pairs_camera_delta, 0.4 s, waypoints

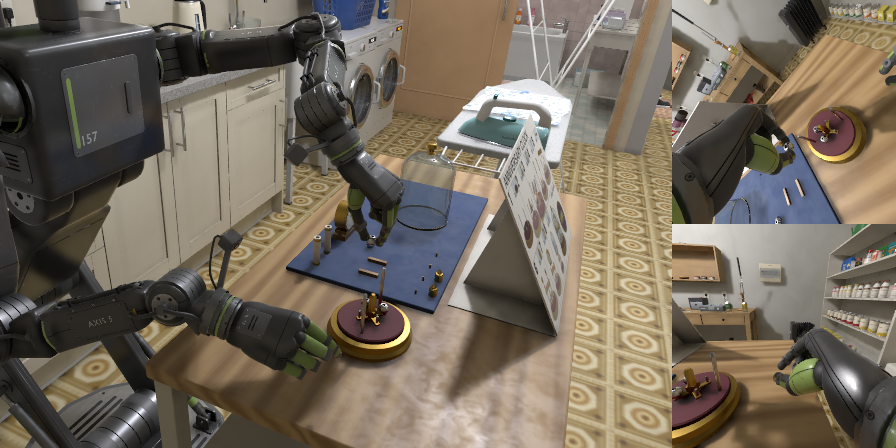R -11 177 767, 69 50 52, 62 -6 -78, 0, tips 15 37 124, 16 57 126, 6 44 75, -10 40 66, -21 39 59. L 60 20 899, 0 82 58, -87 -28 40, 4, tips 15 -33 124, 16 -59 126, 7 -45 62, -10 -42 56, -22 -42 51. Base. Camera 596, 6 -88 -47

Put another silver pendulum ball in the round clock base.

R: grip=+1 thumb thumb_x=+0 thumb_y=+0 thumb_z=+0 index index_x=+0 index_y=+0 index_z=+0 middle middle_x=+0 middle_y=+0 middle_z=+0 ring ring_x=+0 ring_y=+1 ring_z=+0 little little_x=+0 little_y=+0 little_z=+0 | L: position x=-17 y=+65 z=-39 rotation rx=-0.7 ry=+6.6 rz=+3.7 grip=-4 thumb thumb_x=+1 thumb_y=-12 thumb_z=-3 index index_x=+2 index_y=+12 index_z=-4 middle middle_x=+0 middle_y=+0 middle_z=+0 ring ring_x=+0 ring_y=+1 ring_z=+1 little little_x=+1 little_y=+0 little_z=+1 | base forward=-1 left=+0 turn_left=+0.0
